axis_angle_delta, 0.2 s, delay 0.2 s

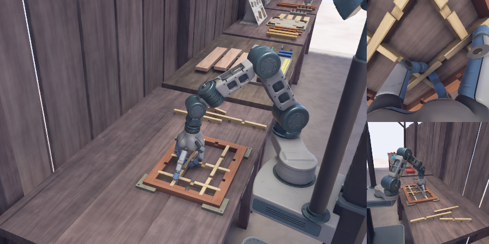R 451 123 20, 7 1 -100, 98 17 7, 8, tips 0 -14 156, 121 0 140, 0 12 156, -121 0 141. Base. Camera -117 1122 876, 44 -74 -50, -85 -53 4

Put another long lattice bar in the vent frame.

position: 0.0 -0.1 0.0; rotation: -0.69 0.58 -0.42 0.4; gripper: 1.0; thumb: 0.0 -0.2 0.0; index: 0.0 0.0 0.0; middle: 0.0 0.2 0.0; ring: 0.0 0.0 0.0
base: 0.0 0.0 0.0
